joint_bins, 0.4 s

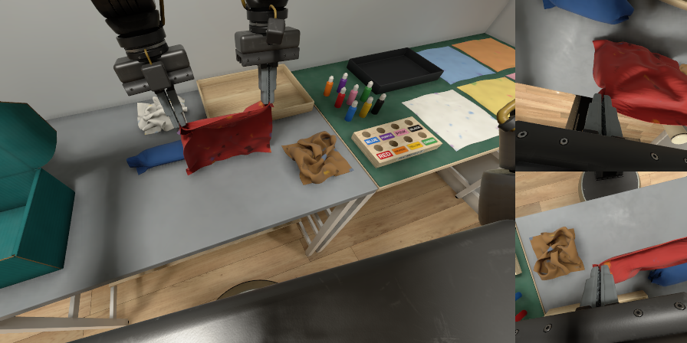R joints 132 10 -127 92 -64 54 -19, 499 -133 228, -23 2 -97, -9 99 4, 2. L joints 127 8 -113 92 -67 49 2, 478 57 223, -22 -8 -97, 13 -99 5, 2. Torso joints 630. Base. Head -14 55. Camera 120 -18 514, 56 -14 -82, -24 -97 0

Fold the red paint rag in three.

122 148 147 173 136 93 163 10 120 137 145 169 135 96 165 10 128 128 128 128 128 128
